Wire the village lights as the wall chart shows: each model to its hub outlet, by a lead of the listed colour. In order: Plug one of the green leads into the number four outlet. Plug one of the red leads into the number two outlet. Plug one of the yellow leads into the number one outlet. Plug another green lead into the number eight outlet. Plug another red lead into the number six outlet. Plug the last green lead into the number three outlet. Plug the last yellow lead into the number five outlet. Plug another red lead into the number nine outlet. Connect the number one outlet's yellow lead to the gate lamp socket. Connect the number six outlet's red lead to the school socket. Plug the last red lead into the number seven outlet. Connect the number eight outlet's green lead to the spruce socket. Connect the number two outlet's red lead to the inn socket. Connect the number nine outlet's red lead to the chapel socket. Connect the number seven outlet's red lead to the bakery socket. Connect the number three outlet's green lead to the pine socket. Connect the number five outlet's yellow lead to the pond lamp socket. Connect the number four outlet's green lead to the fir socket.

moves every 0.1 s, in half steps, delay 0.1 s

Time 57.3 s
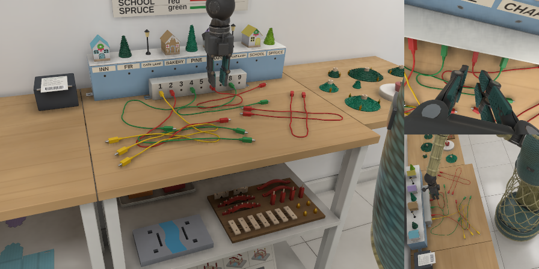C530 R513600524500600500597500523026e572444486

R514472439500576500500
R514482432501578498500
R515490430500580497500
R515496430498580499500
R513498430500580500500e458474445
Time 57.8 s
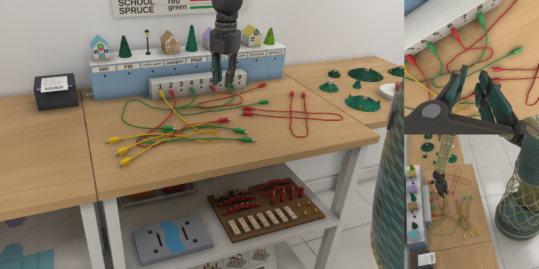C530 R517594508500600500589500455026e560430469

R514498429500580500500e459478444
R512498428500580500500e459480441
R512498428498580499500
R513498430498578499500
R514500432500576500500
